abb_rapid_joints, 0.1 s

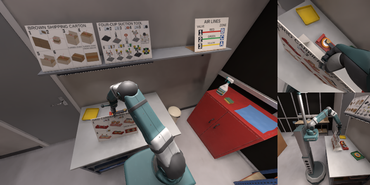R joints -23 50 89 36 24, 541 237 275, -55 3 -83, 84 0 -55, 0, tips 16 42 123, 21 56 124, 5 56 125. Torso joints 936. Base. Camera 20 150 1041, 69 -20 -69, -28 -96 0
MoveAbsJ [-23.3,50.4,89.2,36.4,24.4], vmax, fine, tool0;
g_MoveTo 0.0;
Set_thumb [15.5,42.4,123.4];
Set_index [21.1,55.9,124.0];
Set_middle [4.7,55.6,124.6];
Set_torso [935.6];
Set_base [0.0,0.0,0.0];

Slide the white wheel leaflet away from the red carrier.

MoveAbsJ [-25.1,46.4,97.7,32.2,26.2], vmax, fine, tool0;
Set_thumb [16.5,57.8,117.1];
Set_index [20.1,47.4,120.4];
Set_middle [4.9,49.3,121.8];
